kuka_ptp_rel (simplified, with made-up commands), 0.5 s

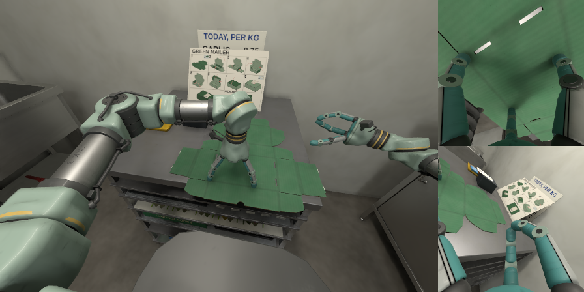R joints 76 52 -84 66 -14 55 143, 675 -247 975, 49 87 -2, 85 -48 21, 70, tips 0 -112 126, 8 4 147, -8 4 147. L joints 92 20 -89 101 -124 111 46, 472 41 865, 0 0 -100, 100 1 0, 142, tips 0 83 146, 72 -40 146, -72 -40 146. Torso joints 260. Base. Head 11 41. Camera 108 15 1303, 73 15 -66, 20 -98 0

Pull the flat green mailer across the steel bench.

R: PTP_REL {A1 0.00, A2 -0.04, A3 -0.01, A4 -0.07, A5 -0.01, A6 0.03, A7 -0.01}
R: GRIP(69.7)
L: PTP_REL {A1 -0.85, A2 1.11, A3 1.26, A4 10.29, A5 -0.83, A6 1.35, A7 8.49}
L: SET_thumb({thumb_x 0.0, thumb_y -1.7, thumb_z 0.6})
L: SET_middle({middle_x 1.1, middle_y -1.1, middle_z 0.7})
